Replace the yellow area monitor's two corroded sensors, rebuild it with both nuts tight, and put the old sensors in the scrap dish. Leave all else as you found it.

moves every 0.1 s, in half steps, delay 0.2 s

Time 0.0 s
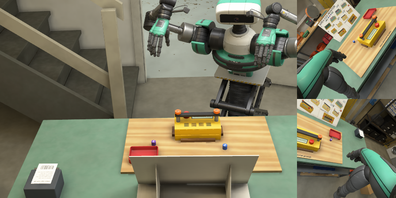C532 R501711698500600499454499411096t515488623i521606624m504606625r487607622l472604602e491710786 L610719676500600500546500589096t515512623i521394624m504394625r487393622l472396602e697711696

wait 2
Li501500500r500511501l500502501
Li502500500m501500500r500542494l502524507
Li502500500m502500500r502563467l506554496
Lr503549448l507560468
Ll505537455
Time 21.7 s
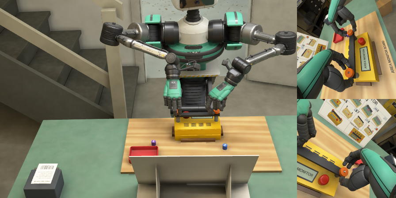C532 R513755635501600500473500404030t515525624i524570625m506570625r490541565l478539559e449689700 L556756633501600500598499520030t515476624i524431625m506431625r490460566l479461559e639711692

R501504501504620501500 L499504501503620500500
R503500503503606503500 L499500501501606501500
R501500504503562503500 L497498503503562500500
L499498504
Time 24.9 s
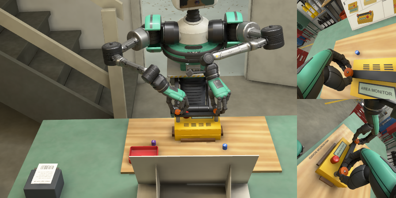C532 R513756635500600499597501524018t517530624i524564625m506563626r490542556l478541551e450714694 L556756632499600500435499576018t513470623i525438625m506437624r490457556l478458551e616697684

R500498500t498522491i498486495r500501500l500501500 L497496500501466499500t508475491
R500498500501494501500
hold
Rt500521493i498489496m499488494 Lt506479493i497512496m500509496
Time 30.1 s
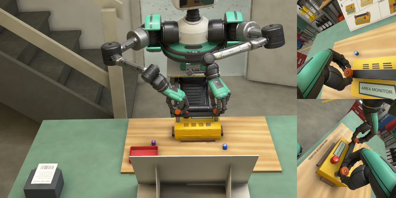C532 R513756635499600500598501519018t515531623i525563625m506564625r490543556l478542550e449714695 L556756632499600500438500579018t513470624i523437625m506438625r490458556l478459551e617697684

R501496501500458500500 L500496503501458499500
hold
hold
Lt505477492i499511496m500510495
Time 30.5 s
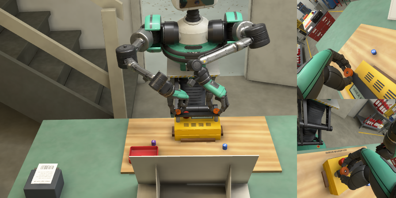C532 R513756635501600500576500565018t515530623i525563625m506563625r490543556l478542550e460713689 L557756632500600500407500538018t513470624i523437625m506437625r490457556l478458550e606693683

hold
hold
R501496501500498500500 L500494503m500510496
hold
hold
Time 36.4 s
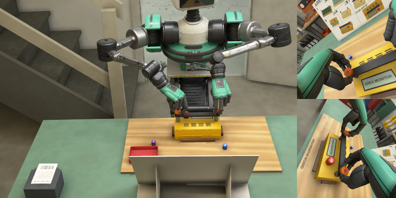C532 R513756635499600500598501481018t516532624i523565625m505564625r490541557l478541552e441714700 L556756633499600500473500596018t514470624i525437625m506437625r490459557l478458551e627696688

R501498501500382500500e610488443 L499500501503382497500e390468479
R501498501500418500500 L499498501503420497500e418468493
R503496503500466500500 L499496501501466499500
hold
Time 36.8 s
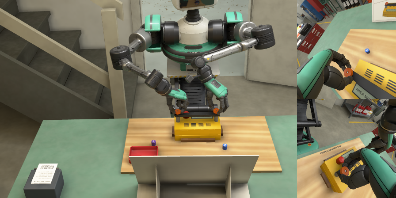C532 R513756635500600500580500560018t515531624i523564625m505564625r490542556l478542551e460714689 L556756632500600500410500544018t514470624i525437625m506436625r490457556l478458551e607692683

hold
R501496501t501522492i499489496m500489495r499501500 L500496503t506477492i497511497m500511496e494490503
R500496500500510500500t500509498i499495499m500495499r500501500 L500496503501510499500t503490498i499505499m500505499e500478508
R500496500501550501500t500499500i500501500m500501500r500499500 L500496503501550499500t499500500i501500500m500499500e530470516
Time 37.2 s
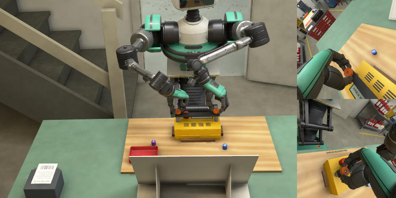C532 R512756635500600500576500565018t514531624i523564625m505564625r490542556l478542551e460714689 L556756632500600500407500538018t514470624i525437625m506436625r490457556l478458551e606692683

R499494499501594501500t500499500m500501500r500499500 L500496500500594500500t499501500i501499500
R499496499501616499500t500499500i500501500m500501500e396496560 L500496500500616500500t499501499i500499499m500498499
R499496499501620496500t500498500i499501500m500501500 L500498500500618500500t500501499i500498499m500498499
R499498499501610496500t500497500i499502500m500503500 L501500499500610500500t500503500i500496500m500496500
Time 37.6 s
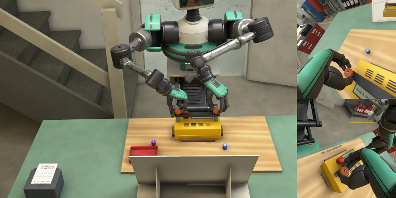C532 R513755635498600500597502525022t514529624i524567625m505566626r490542556l478542551e445714697 L556755632500600500435500576023t514472625i525435625m506434625r490457556l478458551e618687688

R499496499500600497500e449470548 L501498499500600500500t500503500i500497500e583520533
R499498501501596499500i500501499m500501499 L503500500500596500500t500503500i500499500m500499500
R500498503501594499500t501498500r500500501l500499501 L503500500500594500500t500501500m500501500
R501502501501592499500i501500500r500500503 L503502500500592500500t500501500m500501500r500501502l500501501e542530520
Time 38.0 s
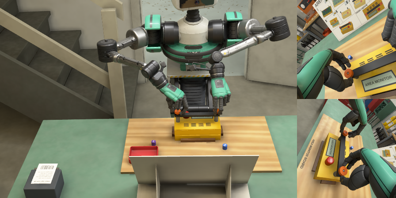C532 R512755634499600501585501447027t514526624i523569625m505569626r490542556l478542551e434708707 L556755632501600500509500600029t514475624i525432625m506431625r490457556l478458551e636691695

R501502501500588500500m501501500r500499504l500499503 L501500499501588501500t501500500i499499500r500502504l501502503
R500502500500586500500i500500501r500499507l501498506 L501500499501586501500m500499500r500501503l501503504
R501500499501588501500l501499503 L500500500501588501500i499499500r500501506l500501505e506558489
R500500500503592500500r500500504l500500502 L500500500504592501500i500499501e490576476
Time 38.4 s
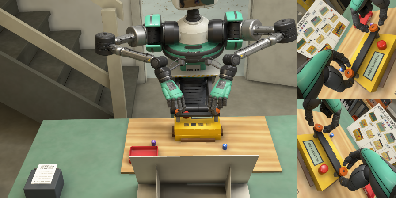C532 R513755635500600500534500406029t515525624i524569625m506569625r490541560l478541553e435703706 L556755633501600500569500572030t514476624i524432625m506432625r490459559l479460553e643698697

R500500500501598501500r500500502l500500502 L503502500504598501500r500501504l500500502
R500502500503606503500r500500502l500500502 L501502501504606501500r500500502l501500502
R503502500504614501500 L499500501501614501500r500500502
R501504501504620501500l501500501e602494450 L497500503501620501500l500500502e397514447
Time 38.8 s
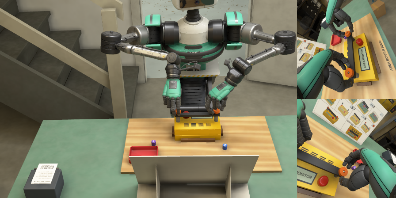C532 R512755635501600500465500406029t515525624i524569626m506569625r490541565l478540557e448700697 L557755632501600499599499511031t515476624i524431625m506431625r490460564l478461558e637711690

R500504503504620501500e608466464 L496500504503620500500l500500501
R500498503503586503500e585458481 L496498504504586501500
R500496503503538503500l500499501 L497500506504538499500
R501496504501508501500
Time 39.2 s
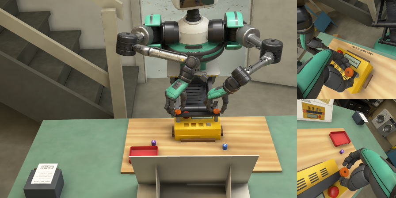C532 R512756634501600499407501464029t515525624i524569626m506569625r490541566l479540558e467695690 L556755632500600499574500433031t515476624i524431626m506431625r490460566l479461560e616713681

hold
Ri500498500 Li499502500
Rt500504501i500495500m500496501 Lt500496501i499506500m500504501
R500500500500498500500i500495500e503490503 L500500500500498500500
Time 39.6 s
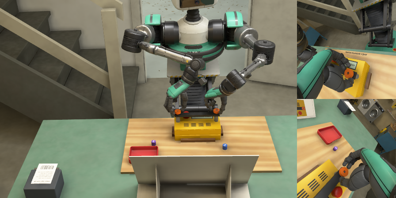C532 R512755635500600500404500472029t515525624i524569626m506569625r490541566l479539559e469694690 L556755633500600500568500427031t515476624i524431626m506431625r490460566l479461560e614713681

Rt500505500i500495500m500495500e504484504 Lt500495500i500505500m500505500
R501498501500496500500i500498499m500499499 L500500503500496500500i500501499m500501499
R500500500500462500500t502514496i499494498m500495498r500500498l500500499e474484514 L500500500500462500500t501486496i499506498m500505498r500500498l500500499
R499498499500416500500t502524492i498488496m499491496r500500497l501500497 L499496499500416500500t503475492i499510497m500509496r500500497l501500497e589498531
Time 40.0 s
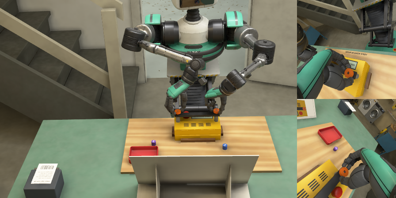C532 R512755635500600500404500471022t515527625i524564626m506565625r490541566l479539559e469692690 L556755633500600500569500428023t514474625i524436626m506435625r490460566l479461560e615713681

R499496501499390501500t503528489i498486495m499488495r500500497e408496537 L501496501500388500500t504472489i498513496m500512495r500500497
R499492501497382500500r500500497l501501497 L500494503497382500500t504474490i498514495r500500497l501499497
R496494501496386499500i498486495m500488495r500500497e405516548 L499494501499388501500t505474490i497516494m499513494r500500497
R497492500496396499500t502527490r500500497l500500498 L499494499499396501500i497515495r500500497l500500498
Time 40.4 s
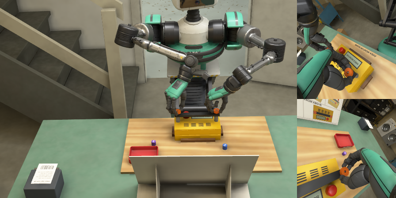C532 R513755635500600501439501421018t516530624i524563625m505563624r490540563l479539557e453691697 L557756632501600500598499482018t513469624i524437625m506436625r490460563l479461557e635711689

R496492499497402500500t501527490r500500497l500500498 L499494499499402501500t506473490m499513495r500500497l500500498e539462534
R496492499496408499500e442526540 L500494500499406501500
R496492499496410499500t500526490r500501497l500501498e454524533 L500494500499410501500i498515495r500499497l500499498
R497490497496412499500e470524521 L500496500497410500500e490472498
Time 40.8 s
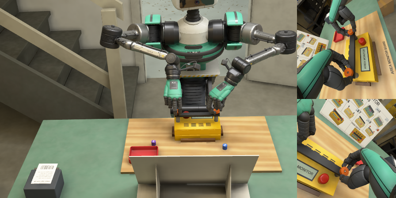C532 R513756635499600501502501400018t516530624i524563625m506563624r490540560l479540554e441694704 L556755633501600501588499547018t514470624i524437625m505437624r490460560l479460554e643706695

R497490497496412499500e483528508 L500496500499410499500t503474490m500511495l500499498
R497490497497412497500t500524491m500489495r499501499l500501499e492542497 L500496500500410500500t503477492i497513496m500510496r499499499
R497490497497410497500e504566482 L499496499500406500500t503478493m500509496l500499499
R497492497499404499500e523576466 L500496500500402500500t503479493r499498499
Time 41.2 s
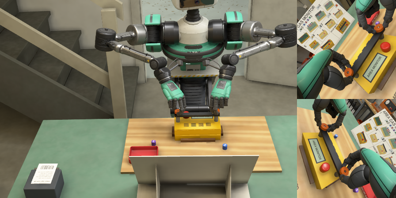C532 R513756635499600501570501428018t516531624i524564625m506563625r490541557l479541552e434702708 L556755633500600501533499594018t515470624i524437625m505438625r490459557l478459552e639698694

R497494500499398499500t500524491r500501499 L500496503500396500500t503480493i498512496m500508496
R499496501499388499500 L500498503500388500500
R500496500497382500500 L500498503501382499500t503480494i498511496
R501496501497380500500e607492438 L499498504503380497500t504477492i498512495m500509496e391488472
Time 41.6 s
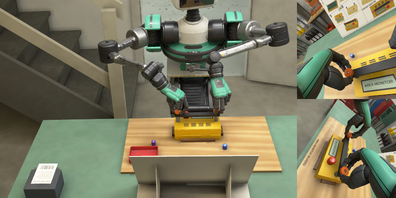C532 R513756635499600500600501493018t515531624i524564625m506564625r490542556l478541551e443714699 L556755633499600500460500592019t515471624i524437626m506437625r490457556l478458551e623695686

R500496503500402500500 L497498506501404499500t504474491i498514495m500510496e405466489
R500496503500448500500t501524491m500487494 L499496504501450499500t504473490m500511495
R500496503500484500500 Li498515495
L499496504500498500500t505473490
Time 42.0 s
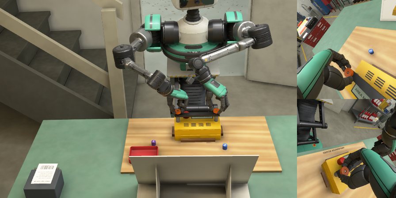C532 R513755635500600500577500564018t515531624i524564625m506564625r490543556l478541551e460713689 L557755632500600500408500540018t514470624i524437625m506437625r489457556l478458551e606692683

hold
Lt504474491
Rt501514496i498492498m499493497 L500496503t502486496i498509498m500507498
R500496503500502500500t500501500i500499500m500499500 L500498503500502500500t500499500i500501500m500501500e499488504
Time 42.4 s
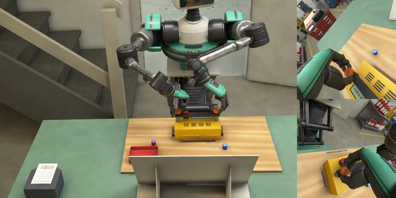C532 R513755635500600500575500566018t514531624i524563625m507564625r490543556l478541551e461713689 L557755633500600500407500537018t515470624i525437625m506437625r489457556l478458551e606692683

R501496501500524500500t500499500i500501500m500501500 L499498501500524500500t500501500i500499500m500499500e511474511
R500496500500570500500t500499500i500501500m500502500 L500498500500570500500t500501499i500499499m500499499
R497496500501606499500t500499500i500502500m500502500e398498553 L501498499500604500500t500501499i500498499m500498499
R497496500501618499500t500498500i500502500m500502500 L501496499500618500500t500502500i500498500m500498500
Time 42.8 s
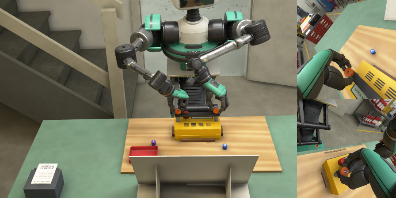C532 R513755635499600500589501546023t514528625i525565626m506566625r490543556l478541551e454714692 L557755633500600500419500558022t514472624i525435626m506435625r489457556l478458551e610688685

R499496499501616499500t500497499i500504499m500503499 L500498500500616500500t500504500i499496500m500496500r500501502l500501501
R500498500501606496500e439474554 L501498499499606501500t500503500r500502506l501502505e590516538
R501498501501598496500m500501500 L501500499499598501500r500501504l500501503
R500498503500594497500t501498500i499500500r500499502l500499502 L501500499500594500500l501502503
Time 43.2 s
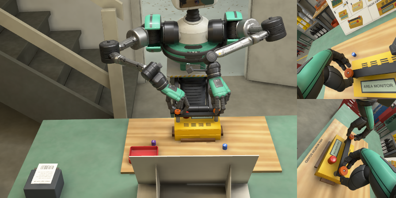C532 R513755635499600501594501465028t514526624i525569625m506569624r490543556l478541551e437710704 L556755633501600501489500599029t514476624i524432625m506431625r490458558l478459553e630690692

R500500503500592500500t501499501r500498506l501498505 L503500500501592501500r501502504l501502503
R501502501501590499500r500500505l500499504 L503500500501592501500e539528520
R503502500501588499500r500499503 L501500499501588501500
R500502500501586501500i500500501r500500502l500500502 L501500499501586501500t501500500r500500502l500500501
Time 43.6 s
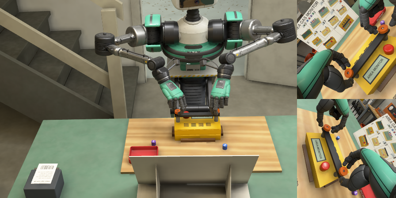C532 R513755635500600501550500413030t514524624i524569625m506569625r490541561l478540555e434703708 L556755633501600500556499583030t514476624i524431625m506431625r490461564l479462557e642696697

R500502500501588501500r500500502 L501500499501588501500e502568484
R500502500501594501500r500500502 L501500499503594503500l500499501
R500500500504602501500r500500502l500500502 L501504501503600503500r499499501
R501500499504610501500r500500502 L499500501501610501500l500499501
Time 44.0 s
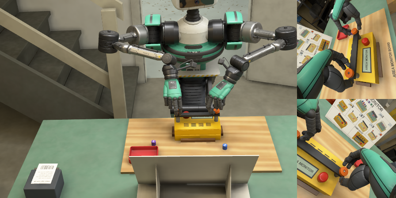C532 R513755635501600500485500401030t514524625i524570626m506569625r490541563l478540557e442699702 L556755633502600500595499532030t515476624i524431625m506431625r491461565l479462558e641707694

R501502501504616501500r500500502e598496446 L499502501501618501500
R500504503504620501500r500499501l501500501e604490455 L497500500503620500500
R500502503503610503500e599470470 L497500503503610500500
R500500503503566503500l501499501 L496500504503566500500
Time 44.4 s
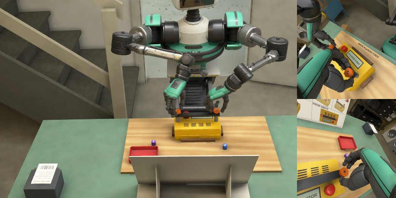C532 R513755634502600500416501445030t515524625i524569626m506569625r490541566l478540559e460697691 L557755632500600499587499450030t515476624i524431625m506431625r490460566l478461559e624712684

R500496503503524503500e526488495 L499498504503524500500
R500496503501504501500
hold
R501502501
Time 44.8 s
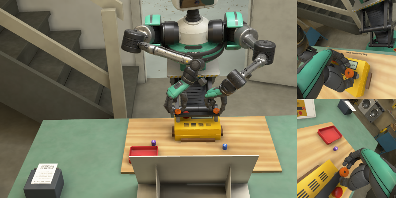C532 R512755635500600500404500472030t515524625i524569626m506569625r490540566l479539560e468694690 L556755633499600500568501427030t515476624i524431625m506431625r490460566l478461559e615712681

hold
R500500500 L500502497
hold
hold
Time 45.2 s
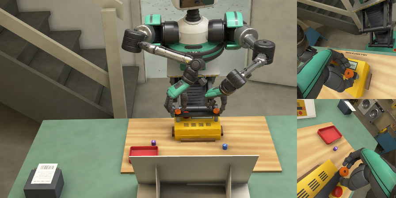C532 R513755635500600500404500472030t515524625i524569626m506569625r490540566l479539560e469694690 L556755632500600500568500427030t515476624i524431625m506431625r490460566l478461559e614712681

Rt500501500i500498500
Rt500506500i500494500m500496500 L500500500499498499500t500496500i500504500m500504500
R499498499500498500500i500494500e501488504
Rt500505500i500495500m500495500e503482506 L501500501500498500500i500504500m500504500
R500498500500490500500t501502499i500498499m500498500 L500500503500490500500t500499500i500504500m500504500
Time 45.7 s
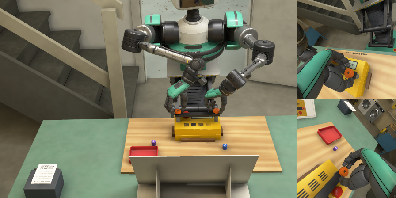C532 R513755635500600500404500472024t515527625i524566626m506567625r490540566l479539560e469693690 L556755632500600500569500427026t515474624i524433625m506433625r490460566l478461559e614712681

R500498500499450501500t502512497i499494498m500497499r500500499l500500499e467478518 L500498500500448500500t500497500i499501500m500501500
R499496499497406500500t502522492i498489496m499492496r500500497l500500497 L500496497499404499500t501486496i499505498m500505498r500500498l501500498
R499494501497384500500t503530489i498486495m499489495l501500497 L503496500499384499500t503475492i498510496m500509496r500500497
R499492501497382500500r500500497 L500496500499382501500t503475491i498513495m500511495l501500497e598482555
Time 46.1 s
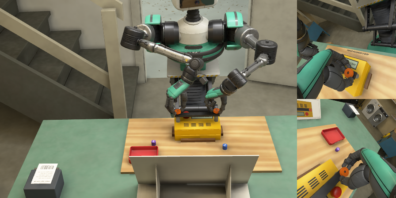C532 R513755634500600500414500448021t515528625i523563625m506564625r490540565l479539559e462689693 L556755632501600500585499448022t515472624i524435625m506436625r490460566l478461559e625713684

R497492500497390500500i498486495r500500497l501501497 L497494500497390503500t504476491i498515495m500513494r500500497
R496492499497398500500t502527489 L500494500497398503500m500512495r500500497l501500498
R496492499497404500500r500500497l500500498 L500496500499402501500i497514496r500500497l500500498
R496490499496406499500t501527490i498485495r500500497l500500498e447528538 L499496499499406501500r500500497l500500498e513456519
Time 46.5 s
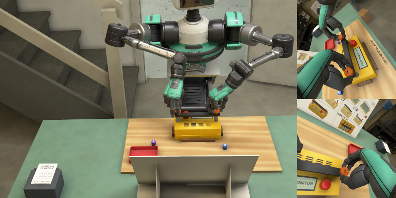C532 R513755635499600501481501402018t516530624i524563625m506563624r490540561l479539555e443693703 L557755632502600500596499528018t514470624i525437625m506437624r490460562l479461556e642708694

R496490499496408499500e460522531 L499496499499408501500
R497490497496410499500 L499496499499408501500r500499497l500499498e486476494
R496492496497412497500t501524491m500489495r500501498l500501498 L500496500499408501500
R497490494497412497500t501523492i497485495e496554490 L500496500500408500500
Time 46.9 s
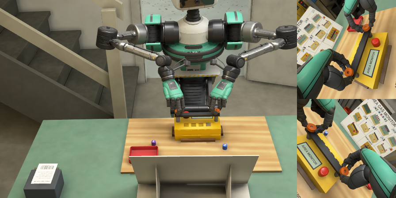C532 R513756635499600501548501412018t515531624i525564626m506564625r490540558l479540553e435698708 L556755633501600500557499582018t515470624i524437625m507437624r490460559l479460554e642701696

R499492496499408499500t501522492i497486495m500490496e513580470 L499496499500404500500t504475490r500499498l500499499
R497492497499402499500t501521492m500491496r499502499l500501499e532570461 L497498500499400499500
R497494500499394499500t501520493e553542451 L499498501501394499500
R499494499499386499500t501521493m500490496 L499498501501386499500t505475491r500498499l500499499
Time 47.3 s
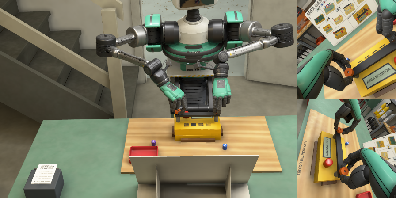C532 R513756635499600501593502462018t515531624i525563626m506564625r490541557l479541551e437712703 L556755632499600500491500600018t514470624i524437625m507437624r490459557l478459552e631697690

R501496501499380499500t502524491i496484494m500488495r500501500 L499498504501380499500e394490466
R500494503500382500500e610488443 L499496504501382499500e388466480
R500494503500420500500t503525491 L499494504501420499500e418466493
R501496501500466500500 L499496501501466499500
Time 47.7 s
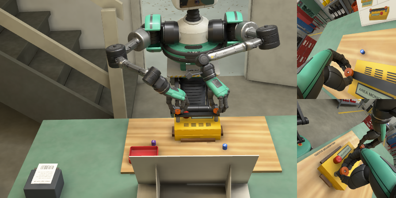C532 R513755635500600500589500545018t514531624i524563625m506564625r490542556l478541551e456714691 L557755632499600500420500560018t514470624i524437625m507437624r490457556l478458551e610693683

hold
L499500501
hold
hold
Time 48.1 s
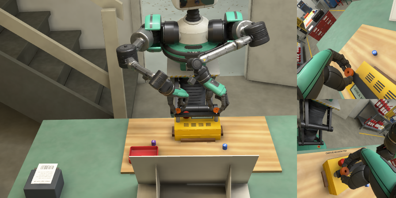C532 R513754635500600500575500566018t513531624i523563625m506564625r490543556l478541551e461713689 L557754632500600499407500537018t515470624i524437625m507438624r490457556l478458551e606691683

L500500503
hold
R500498500 L500498503
Rt505526490m499487494
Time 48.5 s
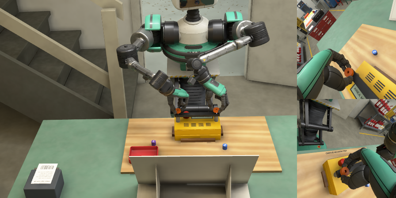C532 R513754635500600500575500566018t513531624i523563625m506564625r490543556l478541551e461713689 L557754633500600500407500537018t516470624i524437625m507438624r490457556l478458551e606691683

hold
hold
R500482500 L499482501e493478507
R499466501500504500500 L503466503500504500500e498460516
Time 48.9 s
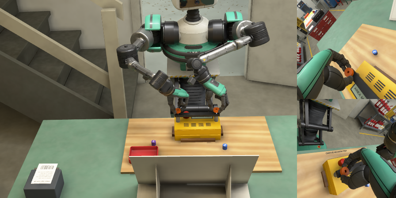C532 R513754635500600500575500566018t514531624i523563625m505564624r490543556l478541551e461713689 L557754633500600500407500537018t516470624i524436625m507438624r490457556l478458551e606691683

R486464508500526500500 L520472514500528500500e537460523
R472478514500552500500 L541496525500556500500
R459502518501574499500 L560522533500580500500
R452520522501588499500e385508576 L570544538499594499500
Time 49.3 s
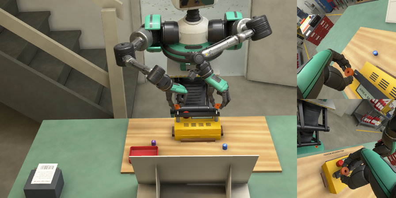C532 R510749636500600500587501550018t514531624i523563625m505564624r490543556l478541551e453711692 L561751635500600500417500556018t516470624i524436625m507438624r490457556l478458551e614684688

R449530525501594499500e389504592 L573554540499598499500
R449530528501594499500e406502595 L572556545501600499500
R449534528501594499500e421502597 L573558546501600499500
R449536525500592497500e437498593 L572558545500598500500t502475491i498514495m499510496
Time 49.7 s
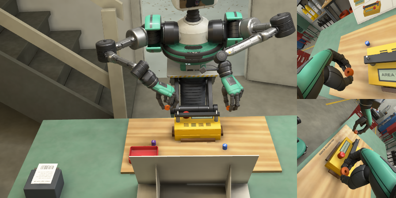C532 R499754641499600500599501485018t514531624i523563625m505564624r490543556l478541551e430712710 L576761644501600500475500597018t516470624i524436625m507438624r490457556l478458551e645691702

R453544524500588497500e452504580 L567556540501590501500e596600618
R457552522501584499500e467508566 L559554535501578501500e562592601
R462568518501572499500 L544552522500554500500e530560568
R470572512501556499500 L527542510500532500500
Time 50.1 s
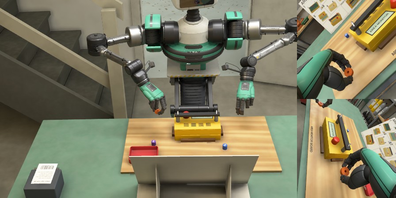C532 R490763646500600500574500432018t514531624i523563625m505564624r490543556l478541551e421712725 L588772653500600500534500594018t515470624i524437625m506437624r490457556l478458551e663705721

R480566508501534499500 L513532504501514499500
R491548503500514500500 L504520501
R497530500 L501514499
R500520500501502501500 L501512499
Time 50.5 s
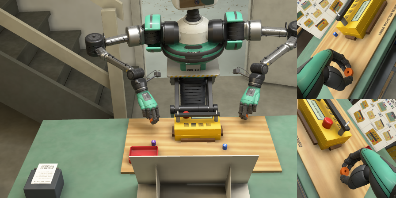C532 R485777648501600500545500411018t514531624i523563625m505564624r490543556l478541551e418716732 L592780655500600500554500584018t515470624i524437625m506437624r490457556l478458551e667713731

R500514500
R500510500i498484494m501489495
R500506500
hold
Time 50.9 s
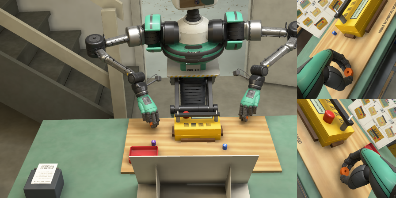C532 R485781649500600501544501410018t514531624i523563625m505564624r490543556l478541551e418717731 L592781655500600500553500585018t515470624i524437625m506437624r490457556l478458551e667713730

hold
hold
R500496500t502513496i498492498m500494498 Lt501487496i499507498m500505498
Rt501500500i499500500m500499500 L499500501t500501500i500501500m500501500
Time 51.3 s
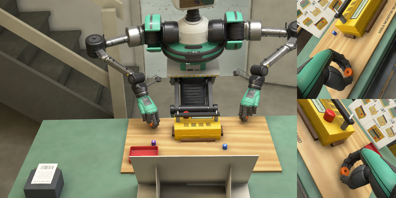C532 R485781649500600501545500410018t514530624i524563625m507564624r490543556l478541551e418717731 L592781655500600500553500585018t515470624i524437625m506437624r490457556l478458551e667713730

R500496500t500499500i500501500m500501500 L499498501i500499500m500499500
R500496500t500499500i500502500m500502500 Lt500501500i500498500m500499500
R500496500t500499500i500502500m500502500 L500496500t500501500i500498500m500498500
R500494500t500498500i500502500m500503500 L500494500t500502500i500497500m500497500
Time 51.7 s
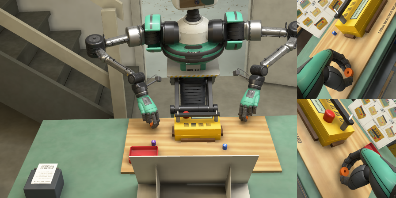C532 R485781648500600501545500410022t514528624i524564625m507565624r490543556l478541551e418717731 L592781655500600500553500585022t514472624i524435625m506436625r490457556l478458551e667713730

R499486501t501492500i500508500m500509500r500499502l500500502 L500484500t501508500i500492500m500491500r500502504l501502503
R501474501t501492500i500508500r500498506l500499503 L501474501t501508500i499492500l500501503
R506448500m500505501l501498506 L501470501m500494500r500502507l500501503
R516424496500504500500l500499503 L500474500l501503503
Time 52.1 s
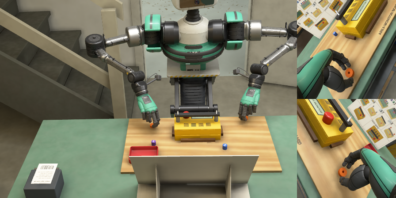C532 R485778648500600500544500410033t514523624i524570626m507572624r490542558l478541552e418717732 L592779655500600500553500585033t515477624i524429625m506429625r490458558l478459552e667713731

R537408492500510500500i500501500r500500502e513472470 L500486500r500500504l501502504
R561406485500516500500r500500502l500500502e525464448 Lr500500502
R582418478501524501500r500500502e542464423 Lt500500501r500500502
R596434473501528499500r500500502e558464410 Lr500500502l500500502
